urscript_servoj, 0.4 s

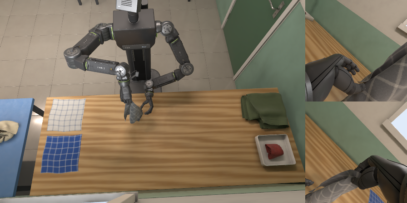R joints 110 31 -94 105 69 -78 74, 554 -52 1148, 9 1 -100, 99 6 9, 0, tips 13 37 103, 18 48 105, 3 47 104, -10 42 102, -23 44 92. L joints 46 32 -90 105 139 68 5, 542 19 912, 69 -71 -15, -72 -69 -1, 31, tips 13 -17 105, 18 -61 105, 3 -62 106, -11 -62 102, -24 -64 92. Torso joints 740. Base. Camera 1011 50 2217, -38 3 -92, 7 100 0
servoj([1.9273, 0.5426, -1.6323, 1.8312, 1.1985, -1.3686, 1.2840]) # right
rq_move(255) # right
set_thumb([0.013, 0.037, 0.103]) # right
set_index([0.018, 0.048, 0.105]) # right
set_middle([0.003, 0.047, 0.104]) # right
set_ring([-0.010, 0.042, 0.102]) # right
set_little([-0.023, 0.044, 0.092]) # right
servoj([0.7957, 0.5566, -1.5731, 1.8291, 2.4288, 1.1899, 0.0823]) # left
rq_move(156) # left
set_thumb([0.013, -0.017, 0.105]) # left
set_index([0.018, -0.061, 0.105]) # left
set_middle([0.003, -0.062, 0.106]) # left
set_ring([-0.011, -0.062, 0.102]) # left
set_little([-0.024, -0.064, 0.092]) # left
set_torso([0.740])
set_base([0.000, 0.000, 0.0000])

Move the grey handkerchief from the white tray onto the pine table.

set_thumb([0.014, 0.047, 0.099]) # right
set_index([0.017, 0.040, 0.103]) # right
set_middle([0.003, 0.045, 0.103]) # right
servoj([0.8119, 0.5188, -1.5552, 1.7651, 2.4496, 1.1559, 0.0820]) # left
rq_move(160) # left
set_thumb([0.013, -0.018, 0.105]) # left
set_middle([0.003, -0.061, 0.106]) # left
set_ring([-0.011, -0.061, 0.102]) # left
set_little([-0.024, -0.061, 0.092]) # left
